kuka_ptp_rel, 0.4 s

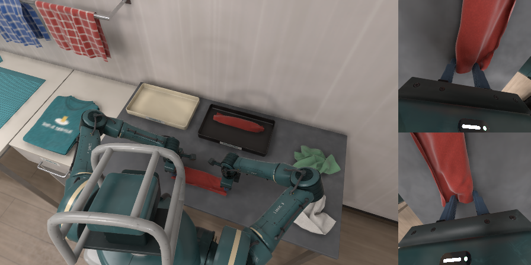R joints 94 31 -124 106 -96 59 -15, 406 -131 13, 0 -1 -100, 100 1 0, 38. L joints 89 31 -118 107 80 -63 -10, 398 114 14, 0 0 -100, -100 -2 0, 38. Torso joints 448. Base. Camera -62 -192 1122, 52 21 -83, 33 -94 -3

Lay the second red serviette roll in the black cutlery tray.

R: PTP_REL {A1 -0.12, A2 -0.04, A3 -0.03, A4 -0.09, A5 -0.05, A6 -0.07, A7 -0.02}
R: GRIP(35.0)
L: GRIP(32.4)
